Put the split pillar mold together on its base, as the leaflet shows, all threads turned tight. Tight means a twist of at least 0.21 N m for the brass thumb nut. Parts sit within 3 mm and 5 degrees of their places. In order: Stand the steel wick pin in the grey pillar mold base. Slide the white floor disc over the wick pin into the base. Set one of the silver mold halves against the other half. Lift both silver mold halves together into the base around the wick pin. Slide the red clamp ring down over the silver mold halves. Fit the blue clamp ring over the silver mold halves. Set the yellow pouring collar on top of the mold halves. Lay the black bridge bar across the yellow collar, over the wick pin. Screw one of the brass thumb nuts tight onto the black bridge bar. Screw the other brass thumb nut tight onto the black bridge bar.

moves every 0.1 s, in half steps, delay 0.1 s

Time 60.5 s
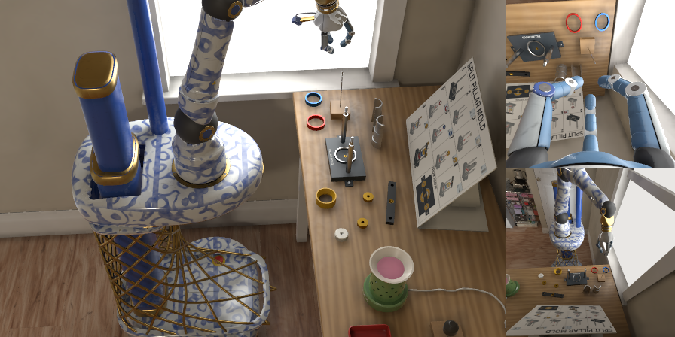C549 R551809640519597515549477584027t500478647i519511646m481511646e477728579

R530574525
R520566516e529520532
R510548510
R506536506500500500500
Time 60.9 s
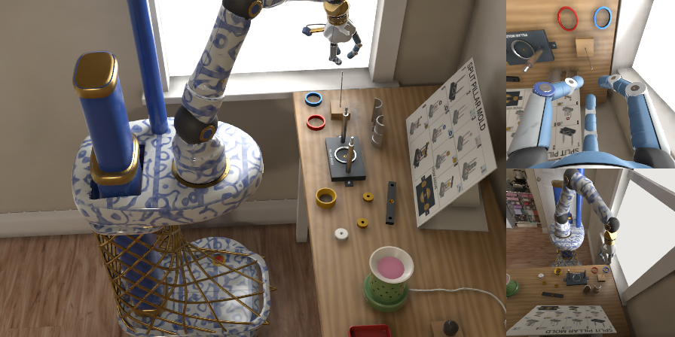C549 R557825645516598513550480584027t500478647i519511646m481511646e488734589

R504518503
hold
hold
hold
R504510503495500507500
